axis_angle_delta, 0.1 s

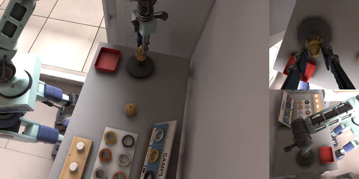R 598 127 174, -1 0 -100, 42 -91 0, 34. Camera 512 -493 952, 5 46 -89, 100 -6 2

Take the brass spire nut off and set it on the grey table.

position: 0.0 0.0 0.0; rotation: -0.01 -0.02 -1.00 11.3; gripper: 0.0
